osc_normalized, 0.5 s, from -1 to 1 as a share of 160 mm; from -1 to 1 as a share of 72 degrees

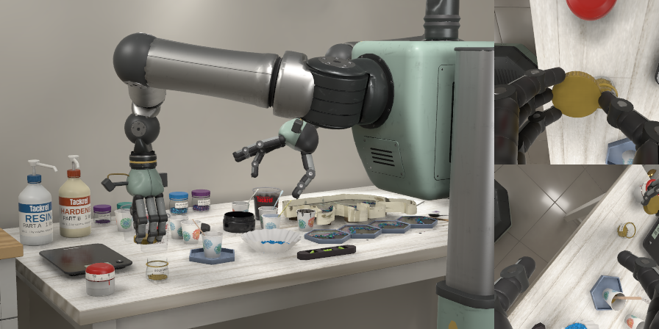R 432 107 237, 2 52 -85, 64 65 41, 84, tips 0 -52 145, 23 102 129, 0 50 147, -23 102 129. L 558 368 123, -4 0 -100, 100 -6 -4, 45, tips 0 31 144, 23 -20 146, 0 -32 146, -23 -22 147. Camera -1008 1079 548, 84 -52 -16, -53 -85 1

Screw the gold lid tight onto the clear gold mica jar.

[0.235, 0.304, -0.115, 0.165, 0.052, -0.212, -0.34, 0.000, 0.000, 0.000, 0.000, 0.000, 0.000, 0.000, 0.000, 0.000, 0.000, 0.000, 0.000, 0.061, 0.341, 0.084, -0.001, 0.001, 0.283, 0.52, 0.000, 0.000, 0.000, 0.000, 0.000, 0.000, 0.000, 0.000, 0.000, 0.000, 0.000, 0.000]
